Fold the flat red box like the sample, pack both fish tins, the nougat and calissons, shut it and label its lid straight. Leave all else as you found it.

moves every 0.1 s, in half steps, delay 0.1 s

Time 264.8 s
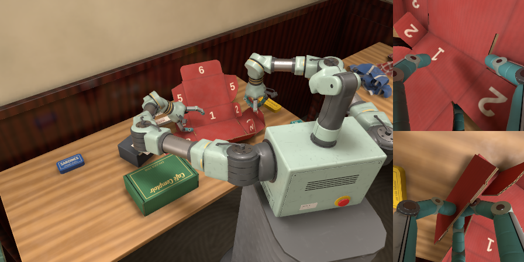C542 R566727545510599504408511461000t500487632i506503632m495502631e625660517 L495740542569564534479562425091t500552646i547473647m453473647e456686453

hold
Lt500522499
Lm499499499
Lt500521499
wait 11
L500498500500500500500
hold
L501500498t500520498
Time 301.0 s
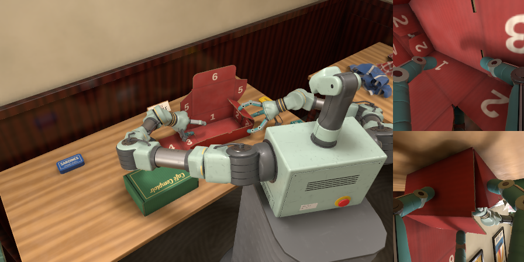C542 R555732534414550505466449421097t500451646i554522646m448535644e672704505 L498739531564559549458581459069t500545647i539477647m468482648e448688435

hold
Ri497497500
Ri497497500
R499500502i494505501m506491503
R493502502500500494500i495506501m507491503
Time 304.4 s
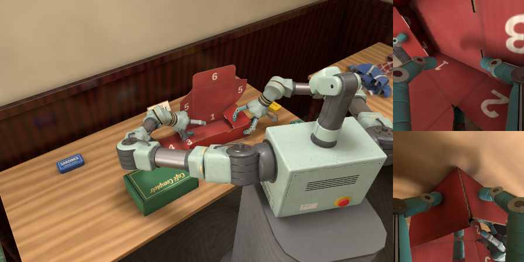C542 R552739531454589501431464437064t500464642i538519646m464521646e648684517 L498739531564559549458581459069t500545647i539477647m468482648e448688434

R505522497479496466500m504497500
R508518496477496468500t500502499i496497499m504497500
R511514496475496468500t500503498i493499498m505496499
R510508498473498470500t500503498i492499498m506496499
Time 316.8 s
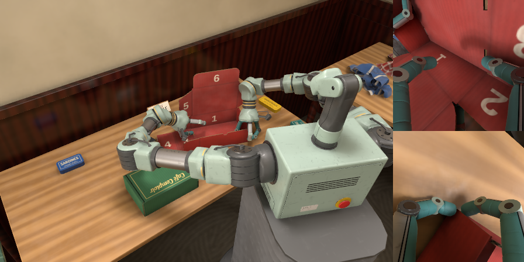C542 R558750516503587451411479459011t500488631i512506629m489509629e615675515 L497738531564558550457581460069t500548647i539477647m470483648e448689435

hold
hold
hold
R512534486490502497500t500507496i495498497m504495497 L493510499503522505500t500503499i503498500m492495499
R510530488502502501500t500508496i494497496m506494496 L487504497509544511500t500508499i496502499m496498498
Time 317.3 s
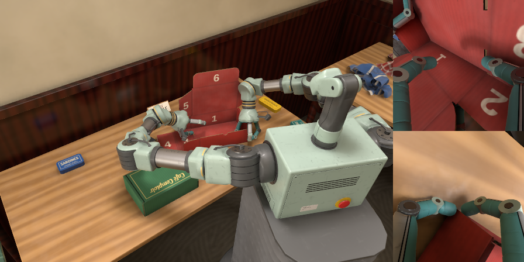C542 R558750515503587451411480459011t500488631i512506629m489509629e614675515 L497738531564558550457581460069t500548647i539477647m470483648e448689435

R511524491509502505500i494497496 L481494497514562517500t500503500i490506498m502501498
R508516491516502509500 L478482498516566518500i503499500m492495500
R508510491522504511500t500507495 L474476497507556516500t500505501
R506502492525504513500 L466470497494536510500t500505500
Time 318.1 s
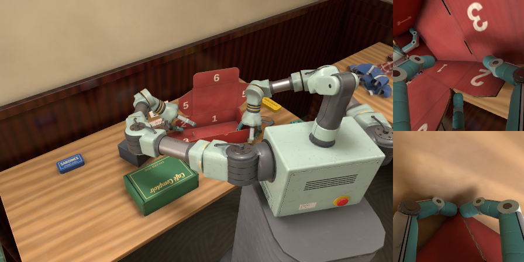C542 R558751516494596474412482456009t500489631i510505628m490510629e627670518 L487735530572566520437575478081t500550647i542476647m458476647e453684449

R515486504t500505497i501501501m502495498 L452458470477472518500
R535490508m503495497 L481454448503492534500
R559496513503500503500t500504497 L517454436525510545500
R575498519t500501499i502501501m500496498 L544452438534518550500
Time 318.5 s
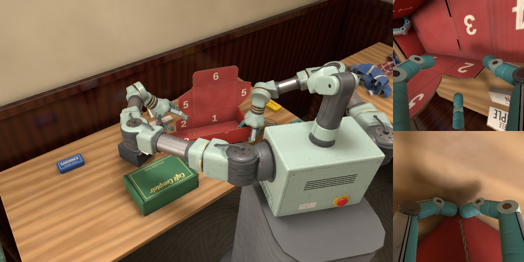C542 R560749518488598488413483454009t500489631i510505628m489510630e633666518 L478729526563575521438564455081t500549647i542476647m458476647e450677444

R584498521i502501501 L568454450537522549500
R586498522 L583454463537524549500
R584498521t500504499i499500500m503496498 L599456476537524549500
R580498520 L604456485537524549500
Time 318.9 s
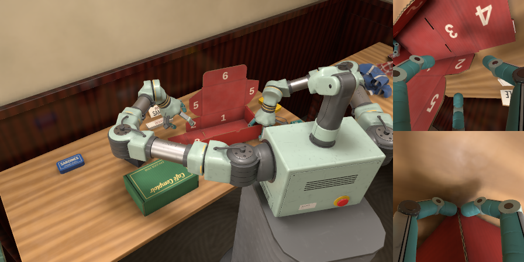C542 R572749521487598488413483454011t500488631i511506629m489510630e645665518 L486722518542585531418550474081t500549647i542476647m458476647e445671431

R570498517 L603458490537524549500
R557498514 L591462491534522547500
R536498507 L563472493525516532500
hold
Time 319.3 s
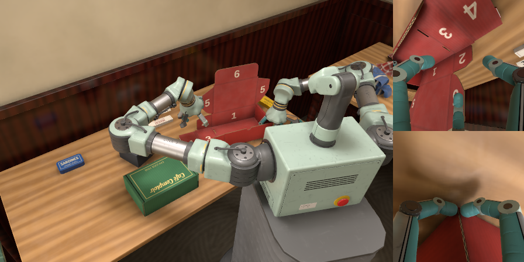C542 R584749525487598488413483454009t500489632i510506629m489511630e656664517 L502715516522587545404527495081t500549647i542476647m458476647e446667435

L510494498
hold
hold
R501498498
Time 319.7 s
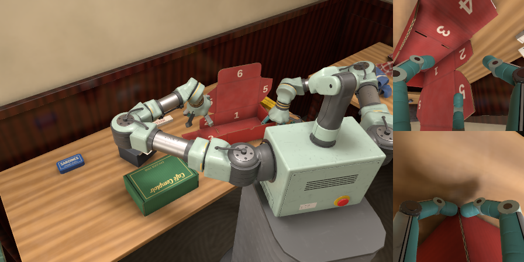C542 R586749525487598488413483454009t500489632i510506629m489511630e657664517 L506713516518585549402521500081t500549647i542476647m458476647e446666437

hold
Rt500502499m504496497 L503496500
R505498497
hold
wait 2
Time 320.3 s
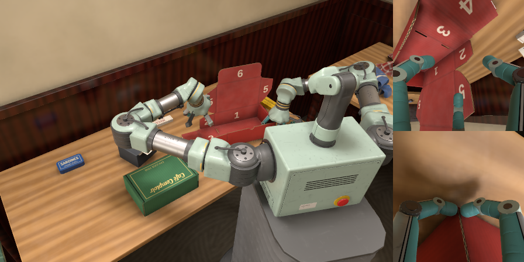C542 R587749525487598488413483454009t500489632i510506629m490511630e658664517 L506713517518585549402521500081t500549647i542476647m458476647e447666437

hold
R496496507484492494500m502497498
R491490514469484490500t500501500m500499500
R488466514474484494500t500498500i501501500m499501500
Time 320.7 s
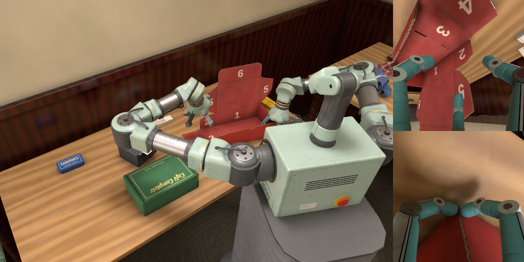C542 R587749526489598484413483453009t500489632i510506629m490511630e657664517 L506713516518585549402521500081t500549647i542476647m458476647e447666437

R492436506492492501500t500497500i503502500m497501500
R497404500513498506500t500496500i504502500m496502500
R498386496524502509500t500490500i507504501m493503500
R475388502524508512500t500483501i514508504m485506504
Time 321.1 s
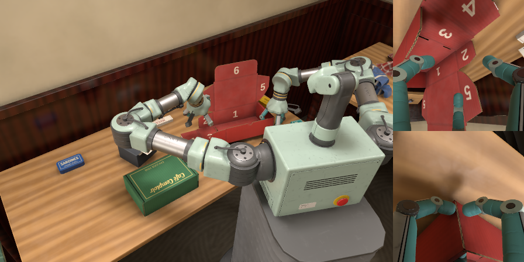C542 R585739527491597479416481449017t500485632i513508629m486512630e653660517 L506713517518585549402521500081t500549647i542476647m458476647e447666437

R444402511518512515500t500482505i521512515m479509515
R411434519510516516500t500481512i518510514m479509515
R391458524503518515500t500485512m488505509
R389478524498518514500i507504505m495501503
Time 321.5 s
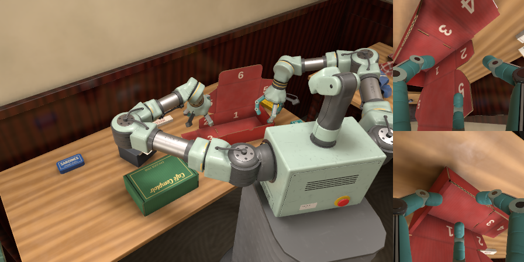C542 R575724529481598490414479453064t500462642i534520643m463522645e653651516 L506713516518585549402521500081t500549647i542476647m458476647e447666437

R398484522500518513500i504502503m499500501
R416486516498516512500
R433488512499512510500t500499500
R460492508 L504496498
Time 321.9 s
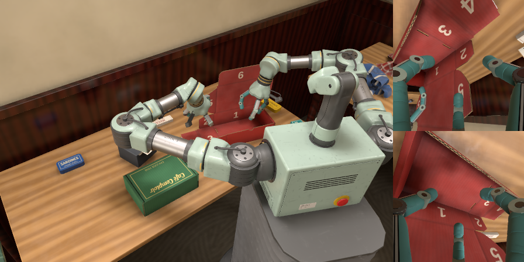C542 R558721533474596491412473462073t500456646i539523647m461523646e641653517 L506713517518585549402521500081t500549647i542476647m458476647e447666437

hold
hold
hold
R503498497
hold
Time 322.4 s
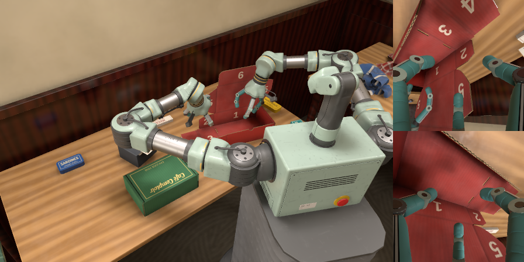C542 R554721534472596491411471464074t500455647i539522647m461523646e637654517 L506713517518585549402521500081t500549647i542476647m458476647e447666437

R500512500 L504498498500498500500t500508500i507495500m492496500
R497536503 L506498500500496500500t500512500i511493500m489494500
R496564505 L510500501502494501500
R497586503 L510500501502494501500
R502592501 L512500502i502499500
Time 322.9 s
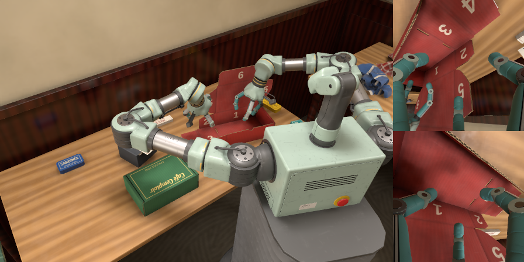C542 R553726534472596491411471464074t500455647i539522647m461523646e636657518 L506713517517585549402521498102t500560647i551470647m449471647e447666438

R503586500 L510498501500496500500e505494512
R503568497 L510498501500494500500
R501550498 L508498499
R503536497 L509498502502494501500
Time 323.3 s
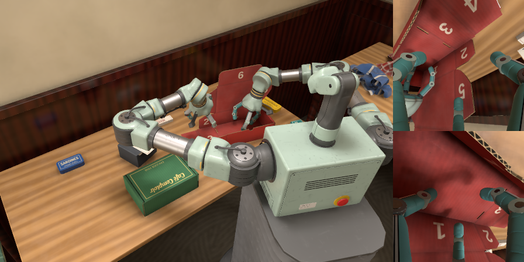C542 R553741535472596491411471464074t500455647i539522647m461523646e634666519 L507714517515585550402521495106t500561647i553469647m448470647e448665440

R501528498 L509498502
R503522497 L501498508500496500500
L485498521
Rt500497501 L472498537
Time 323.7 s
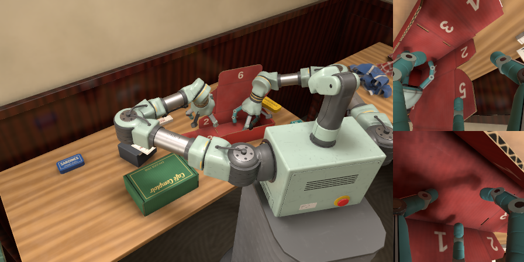C542 R553745535472596492411472464072t500458646i539522647m461523646e634669519 L509714518514585551402520493106t500561647i553469647m448470647e448665441

Rt500495502 L467498545
L472498552
Rt500494502 L478498554
Rt500493502 L485498558
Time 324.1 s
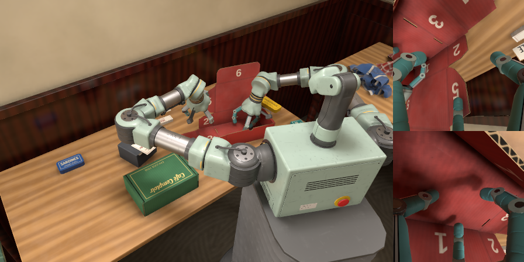C542 R553745535474596493411473464072t500458645i539522647m461523646e633669518 L504714524514585551402521492106t500561647i553469647m448469647e449665443

L494496560m498501500
Rt500492502 L502496559
Rt500492503 L512496557m496500500e529492550
Rt500492503 L515498547m495499499
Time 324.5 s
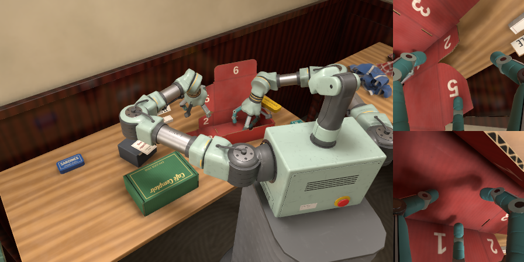C542 R553745535474596493411473464072t500458646i539522647m461523646e633669518 L501714534514585551402521492104t500561647i553469647m450470647e451666448

Rt500491503 L512498529
L504496501m494496499
Rt500490502 L497496469m493495499
L495496438m493495499
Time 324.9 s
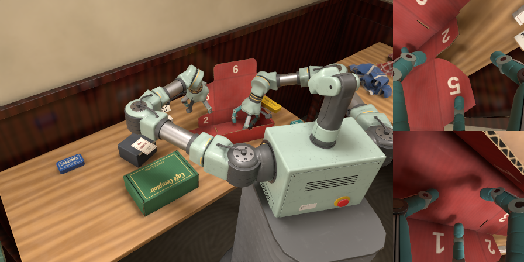C542 R553745535474596493411473463072t500457647i539522647m461523646e633668518 L503714540514585551403521492104t500561647i553469647m450473647e454665453

Rt500489501 L498498412m494495499
L486500402
Rt500489501 L458500404m499499500
Rt500489501 L435506422493498496500m503501501
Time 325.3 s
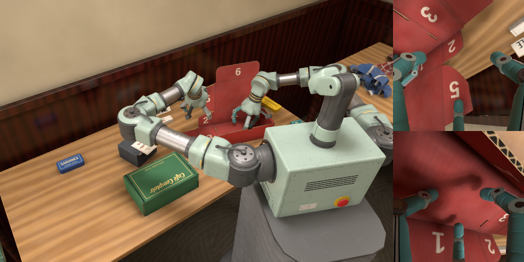C542 R553745535474596493411473463073t500457647i539522647m461523646e633668518 L502714528514585551402521492109t500561647i553469647m443467646e449665444

Rt500488501 L426518448481496489500m504502501
L438534477467492483500
L459544502457490477500
L477552518451488474500e519504555
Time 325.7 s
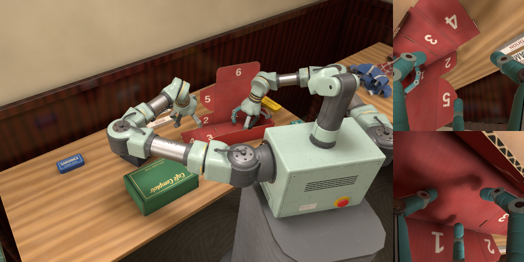C542 R552745535474596493411473463074t500455646i539522647m461523646e633669518 L491716517517588544404524488107t500561647i553469647m446469647e445667431

L488554524449488473500e528504573
Rt500488502e506512500 L496560523457488477500
L508568522467492483500
L517568517479494488500
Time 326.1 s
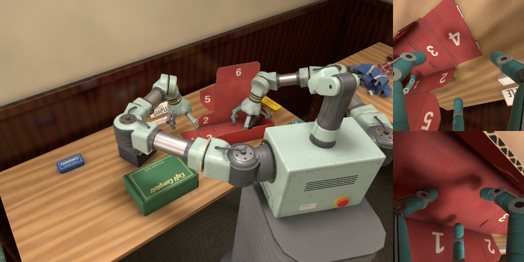C542 R552745535474596493411473463073t500456646i539522647m461523646e633668518 L487726519529594520410533473107t500561647i553469647m447469647e448668441

L522564514
L520546507
L515524504
hold
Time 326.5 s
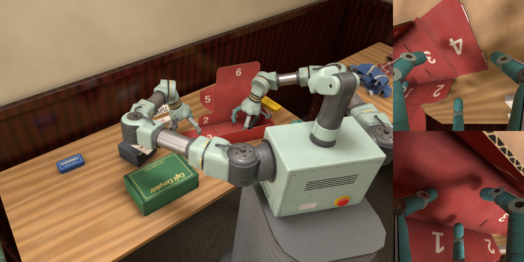C542 R552745535474596493411473463073t500456646i539522647m461523646e632667518 L490737522534593512412536468107t500561647i553469647m447469647e451672448

Rt500488502
hold
Rt500489502
L506498502
L525500513500502500500
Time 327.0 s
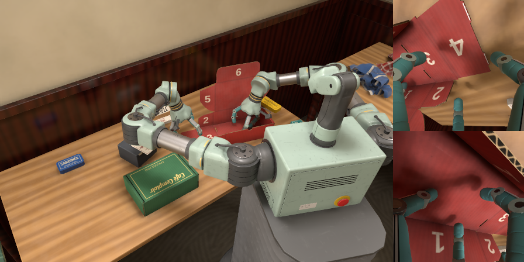C542 R552745535474596493411473463073t500456646i539522647m461523646e632667518 L491738522534593512412536468107t500561647i553469647m447469647e451673448

L550502524500504500500
L573502522
Rt500489501 L583502510499504502500
L585502485
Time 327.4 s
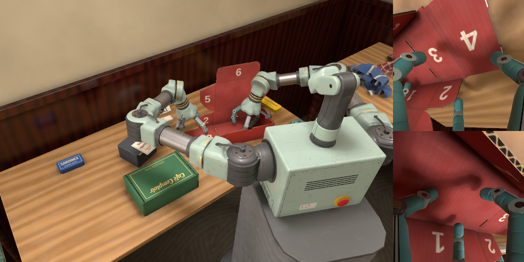C542 R552745535474596493411473463073t500456646i539522647m461523646e632667518 L499739525534593512412536469107t500561647i553469647m447469647e454673453

L584502469
L590502476
L593502498
L578504513m502497500
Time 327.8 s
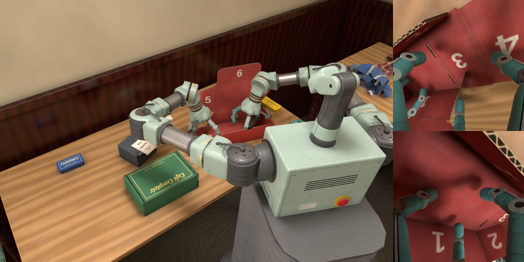C542 R552745535474596493411473463074t500456646i539522647m461523646e632667518 L513740522533594511411535470106t500561647i553469647m446472647e456674456

L547506513m501496500
Rt500490502 L494504498m501495500
L446500483m500495500
L414498469
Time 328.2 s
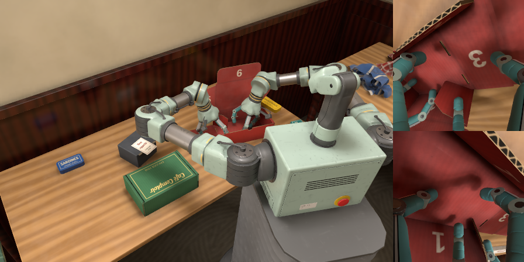C542 R553745535474596493411473463073t500457646i539522647m461523646e632668518 L519741523533594511411535470105t500561647i553469647m449469647e460676461

L402498465m498498500
L402498462m499501500
L407496458500500500500m499502500
L437496444
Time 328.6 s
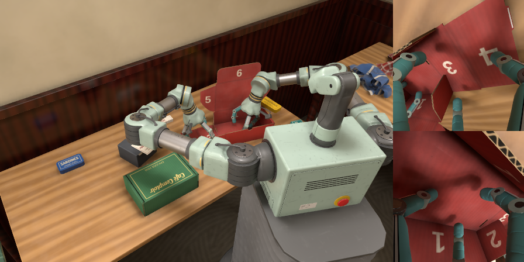C542 R552745535474596493411473463073t500456646i539522647m461523646e632667518 L503741517534594511411535470107t500561647i553469647m447468647e453675450

L478496432
L531498448497496500500
L566498480496490499500
L577498515496490499500
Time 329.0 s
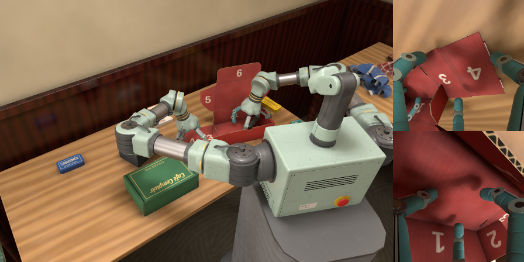C542 R552745535474596493411473463073t500456646i539522647m461523646e632668518 L499740508534593511412535469107t500561647i553469647m447469647e448675440

L564496536496492499500
L539496556e533500564
L523496569500500500500e534496562
L536498566504506501500
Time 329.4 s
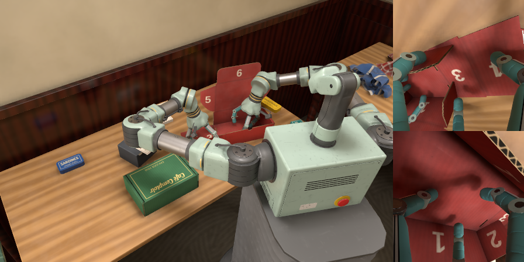C542 R553745535474596493411473463073t500456646i539522647m461523646e632668518 L509740514534594510413535464107t500561647i554470647m447469647e452676448

L559502554504510501500
L582504540504508501500i498497500
L590502533502506501500i498496500
L587502526i499495500
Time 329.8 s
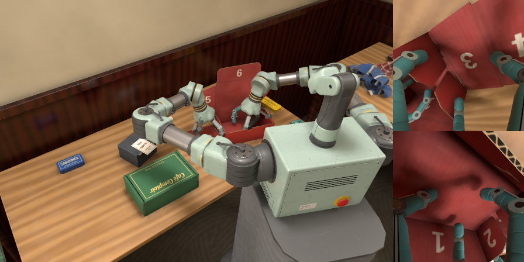C542 R552745535474596493411473463073t500456646i539522647m461523646e632668518 L518741523534593511412536469105t500561647i553473647m447471647e458676459

Rt500490501 L579500524502502501500
L552500515i501496499m498497499
Li502497499m498497499
L508498499m498498499
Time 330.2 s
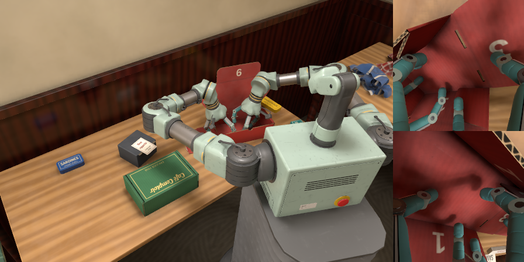C542 R553745535474596493411473463073t500457646i539522647m461523646e632668518 L529741527533594511411535470105t500561647i551468647m448470647e465677467

Rt500489502 Li503499500
Lm498499500
Li503500500
Li502501500m498499500
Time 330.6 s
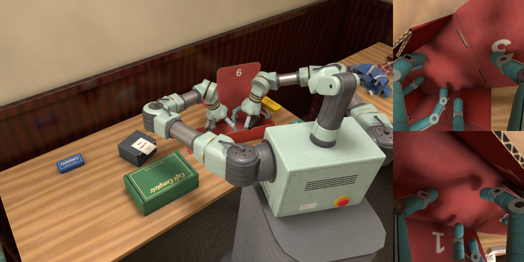C542 R552745535474596493411473463073t500456646i539522647m461523646e632668518 L529741527533594511411535470107t500561647i553467647m447469646e465677467

hold
L494498498t500492500i494505500m507505500
L482496493t500488500i491507500m510507500
L468496489i490507500m510507500
L453494484i490507500m510506499
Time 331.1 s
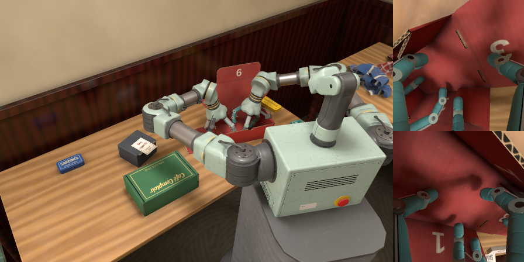C542 R553745535474596493411473463073t500457646i539522647m461523646e632668518 L528741527533594511411535470094t500554647i548471647m453472647e464677467

Rt500489503 L444494482t500497500i490506495m510506494
L441494480t500497500i490506491m510506491
L441494480499500502500t500491495i489507487m511506488
L441496480t500488491i496503494m504503494
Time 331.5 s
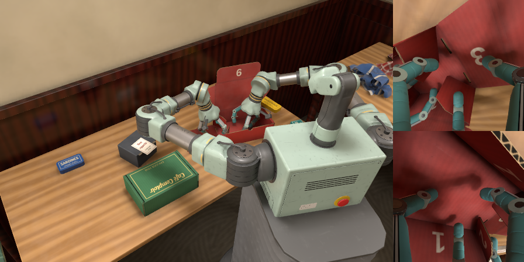C542 R552745535474596493411473463073t500456647i539522647m461523646e632668518 L520740524533594511411535470068t500548647i534480642m466480641e460676461

L440496481499500504500t500488489i497502495m503502495
L439496483498500506500t500490493i498501498m502501498
Rt500489501 L439494483498500509500t500491500i490506495m510506495
L440494484498500509500t500502501i499500499m501500500
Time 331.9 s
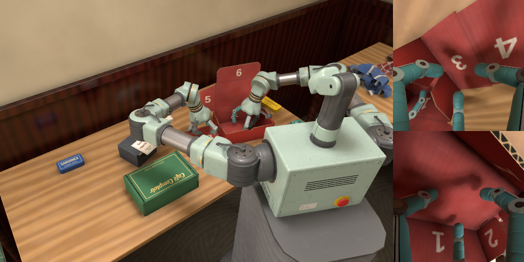C542 R553745535474596493411473463073t500456647i539522647m461523646e632667518 L509740521532594511411534470048t500533636i528484634m473484633e455675455

L440496484497500510500t500502496
L439498485497500510500t500500496i502499501m498499501e489482483
Rt500490501 L442504485495500512500t500499497i502499500m498499500
L445512485497500510500
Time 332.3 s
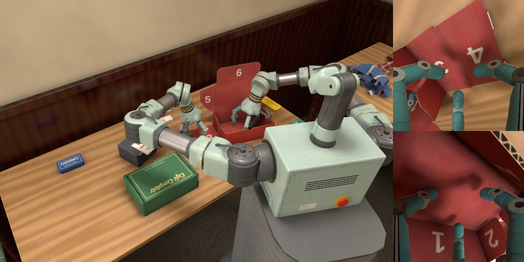C542 R552745535474596493411473463073t500456647i539522647m461523646e632668518 L499739518527596509409529470045t500532634i526485632m475485633e452673450

L455520488497500510500
L468530491
L484528494
L494518498
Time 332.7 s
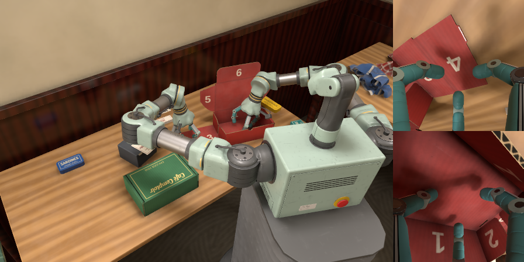C542 R552745535474596493411473463073t500456646i539522647m461523646e632668518 L490743516522597507408523469046t500531633i527484632m474484632e451672448

hold
hold
hold
L503510500
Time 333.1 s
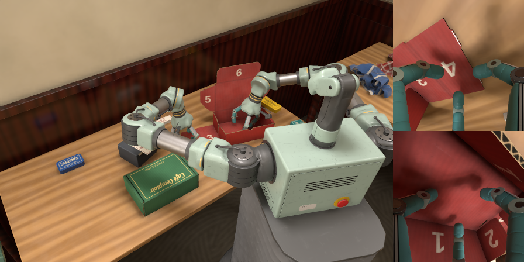C542 R552745535474596493411473463073t500456646i539522647m461523646e632668518 L489745516521597507408522469046t500531633i527484632m473484632e451673448

L503522500
L504530501
L504526501
L509518502
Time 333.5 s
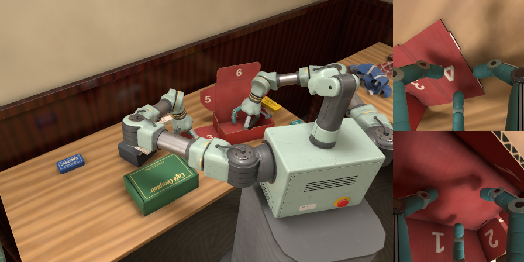C542 R552745535474596493411473463073t500456646i539522647m461523646e632668518 L489749516521597507408523469046t500531633i527484632m473484632e451675448

L512508505
L515502504
L516500503
L512500502
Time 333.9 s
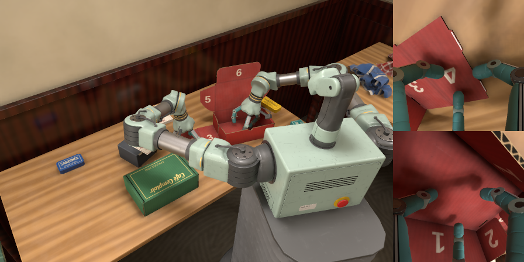C542 R552745535474596493411473463073t500456646i539522647m461523646e632668518 L491750516521598507408522469046t500531632i527484632m473484632e452676449

Rt500490502 L510500501
hold
Lt500498501
hold
Lt500497501
L508502499
L512502502
L513500503500502497500t500496500
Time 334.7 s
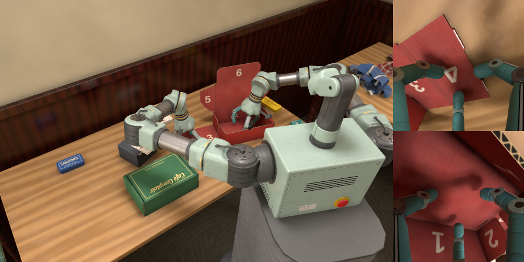C542 R552745535474596493411473463073t500456646i539522647m461523646e632668518 L491750517520598507408522469047t500533633i527484632m473484632e452676450

L512494502501502493500
Rt500491502 L512488502503502490500t500495500
L510480501503500487500t500494499
L512472502505500488500t500493498
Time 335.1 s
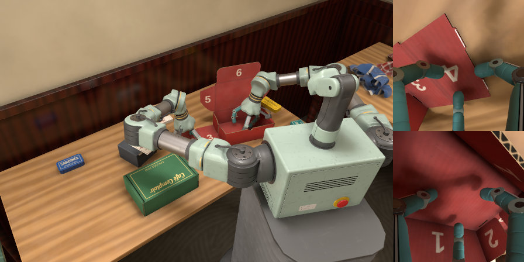C542 R552745535474596493411473463073t500456646i539522647m461523646e632668518 L492749517523597507408524469048t500534634i527484632m473484632e452676450

L516462503505500488500t500492497
L523456506505502488500t500491496
L532448509503502487500t500490496
L541448511503502487500t500489495
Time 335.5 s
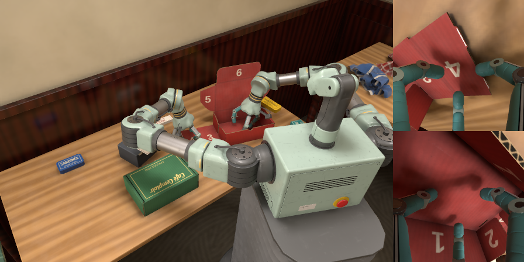C542 R552745535474596493411473463074t500456646i539522647m461523646e633668518 L492745517528595510410530469049t500536635i527484632m473484632e451675447

L548450511504502485500t500489496
Rt500495501 L555456515504502485500t500489496
Rt500496501 L560466516504502485500t500491498
Rt500497501 L554478514503500487500t500495501
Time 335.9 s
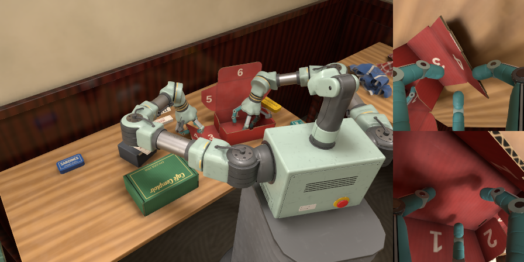C542 R553745535474596493411474463076t500452647i539522647m461523646e632668518 L498736519534593512412536471044t500528629i527484632m473484632e451673448

L535490508t500500504
Rt500497502 Lt500504505
Lt500506506
Lt500508506
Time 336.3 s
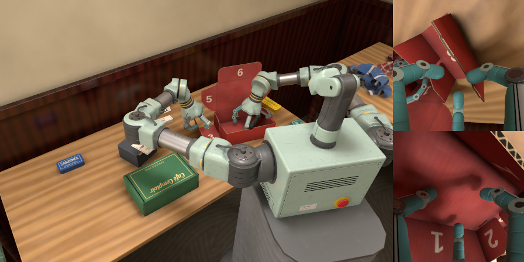C542 R553745535474596493411474464074t500455646i539522647m461523646e632668518 L504732521539591513414541471039t500521628i527484632m473484632e452673450

L504504498t500509506
Rt500497501 Lt500509506
Lt500509505
Rt500498501 Lt500508505
